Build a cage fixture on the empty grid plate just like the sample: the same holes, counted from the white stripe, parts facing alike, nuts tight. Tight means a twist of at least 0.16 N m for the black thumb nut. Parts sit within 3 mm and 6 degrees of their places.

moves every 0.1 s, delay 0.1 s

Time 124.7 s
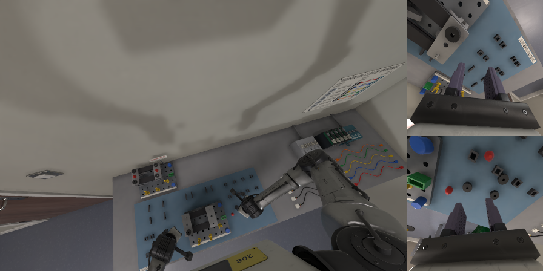C564 R554729245500600500557500582040e604630280 L458709212501600500440500420038e432644136

R532530514500492500500e512500489 L520503502500480501500
R518532506500496500500 L522503502500480500500
R505525501 L521502503500480500500
R499513501 L520502503500480500500e534498501
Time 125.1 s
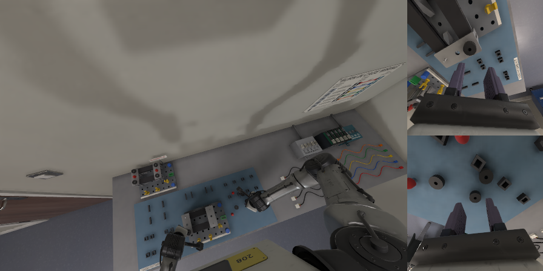C564 R566741250500600500548500588040e609630277 L467710213500600500465500406038e448645135

L518504502500483500500e527498502
R500500501 L514507502500488500500
L508508501500493500500
hold
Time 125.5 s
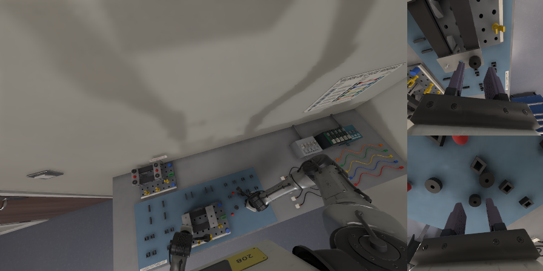C564 R566743250500600500548500588040e607632276 L473712213500600500485500401038e460644136

L500501500500499500500
L500500500
hold
hold
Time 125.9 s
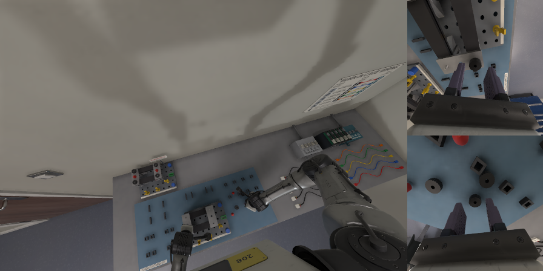C564 R566743250500600500548500588040e607632276 L474713213500600500488500401038e461644136

hold
R500508500 L500508500
R501516499 L500516499
R500519499 L500519499
R501516499 L501517500
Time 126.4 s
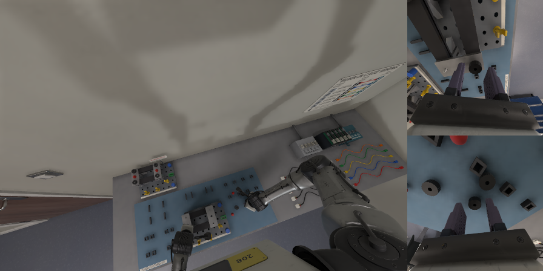C564 R566746250500600500548500588040e606633275 L474716213500600499488500401038e461645137

R500510500 L501511501
hold
hold
R500500500500500500460 L500499500500500500462
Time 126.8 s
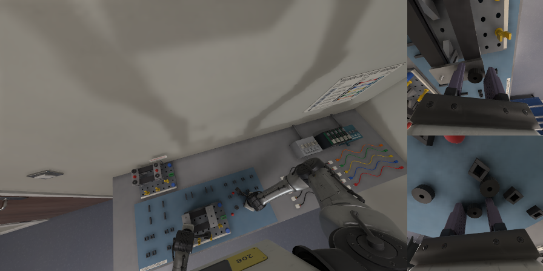C564 R566751250500600500548500588040e603636274 L474721213500600500488500401038e461646138

hold
R500500500
hold
hold
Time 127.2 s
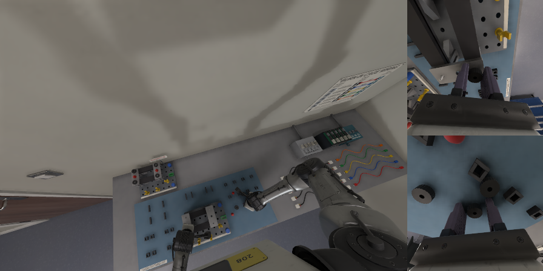C564 R566751250500600500548500588037e603636274 L474721213500600500488500401025e461646138

hold
hold
hold
R500498500
R496487499500499500500
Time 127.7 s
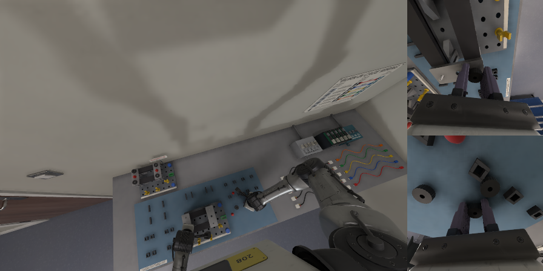C564 R566751250500600500548500588025e603636274 L474721213500600500488500401025e461646138

R489475498
R475470497500497500500
R462472494500495500500
R453474493500494500500
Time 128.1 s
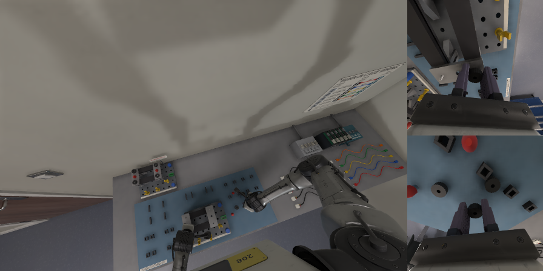C564 R561743249500600500546500589025e605633277 L474721213500600500488500401025e461646138

R453476492500495500500
R453476492500495500500
R453476492500494500500
R452476493500494500500
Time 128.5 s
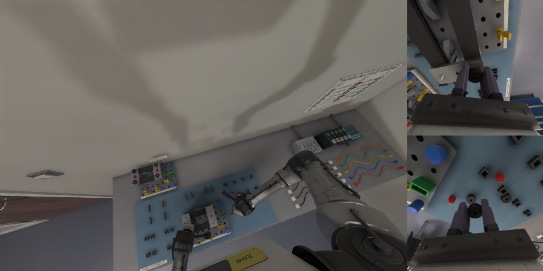C564 R542732246500600500539500592025e595635281 L474721213500600500488500401025e461646138

R453476493500495500500
R453476492500495500500
R453476492500494500500
R453476493500494500500
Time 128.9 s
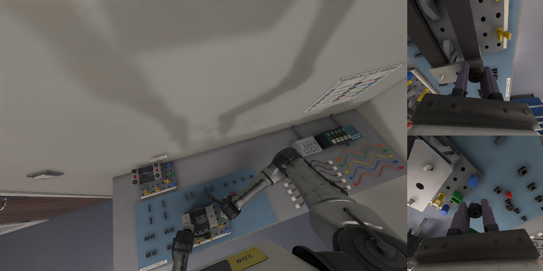C564 R522722243500600500532500595025e581638285 L474721213500600500488500401025e461646138

R457478493500495500500
R468489495500496500500
R480500497
R491504498
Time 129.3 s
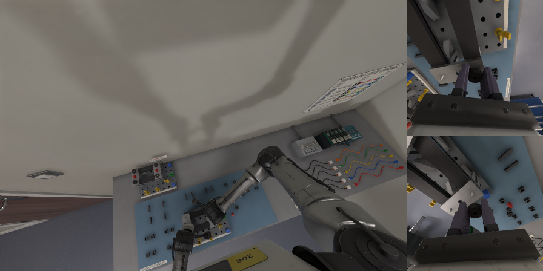C564 R505714240500600500524500597024e565639287 L474721213500600500488500401025e461646138

hold
hold
hold
R500508500
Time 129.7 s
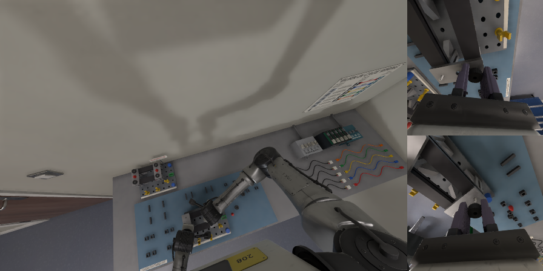C564 R502715240500600500524500597024e563640287 L474721213500600500488500401025e461646138

R499515500
R499515499
R500509500
R501506501
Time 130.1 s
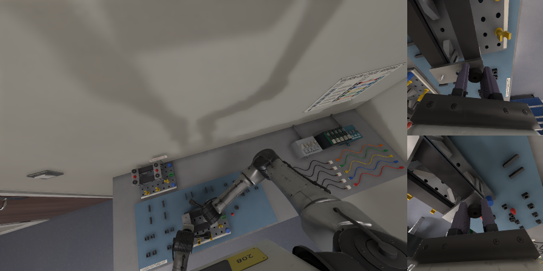C564 R502720240500600500524500597024e562641285 L474721213500600500488500401025e461646138

R501507501
hold
R501507501500500499500
hold
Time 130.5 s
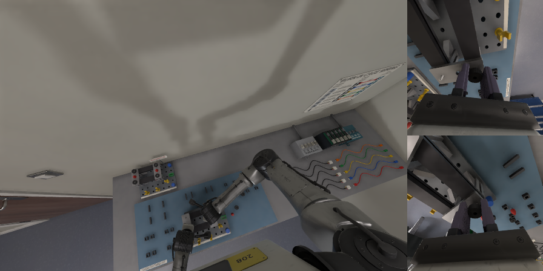C564 R502720240500600500524500597023e562641285 L474721213500600500488500401025e461646138

R501507501500500500500
hold
R501505501
R501496501
R501488501
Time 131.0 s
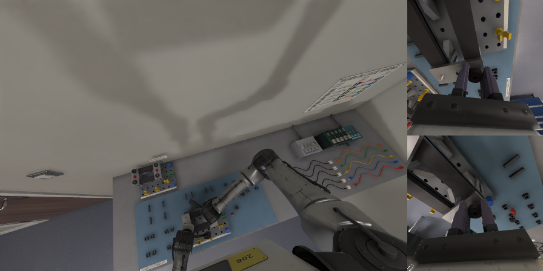C564 R502720240500600500524500597023e562641285 L474721213500600500488500401025e461646138

R500487500
hold
hold
hold
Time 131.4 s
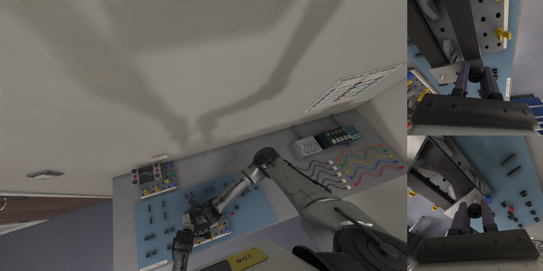C564 R502716240500600500524500597023e562640287 L474721213500600500488500401025e461646138

R501504500
R502508500
R501509500
R500506500
R500504500
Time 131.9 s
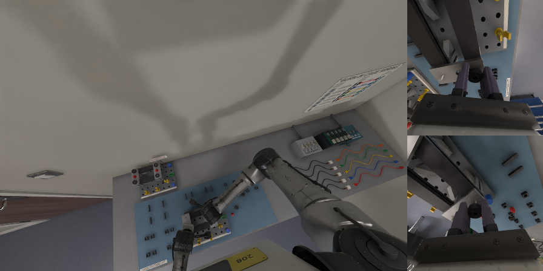C564 R503719240500600500524500597023e562641286 L474721213500600500488500401025e461646138

R500505500
R500506500
R500506500
Re502503496
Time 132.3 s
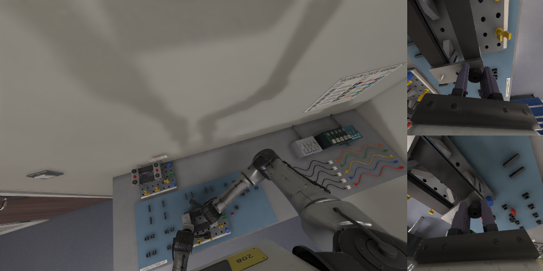C564 R503720240500600500524500597023e562641285 L474721213500600500488500401025e461646138

hold
R500501500500500500500
hold
R500501500500504500500 L500500500500504500500
